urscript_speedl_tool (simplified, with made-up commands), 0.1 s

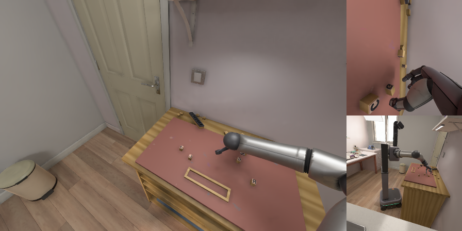R 350 528 366, 59 79 -16, 26 0 96, 31, tips 13 9 104, 13 69 105, 5 36 62, -9 34 56. Base. Head 0 40. Camera 1442, 0 64 76, 100 0 0

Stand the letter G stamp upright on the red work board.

speedl(in_tool([0.000, 0.000, 0.000, 0.00, 0.00, 0.00]), a=5)
rq_move(157)
set_thumb([0.000, 0.000, 0.000])
set_index([0.000, 0.000, 0.000])
set_middle([0.000, 0.000, 0.000])
set_ring([0.000, 0.000, 0.000])
set_base([0.000, 0.000, 0.00])
set_head([0.00, 0.00])
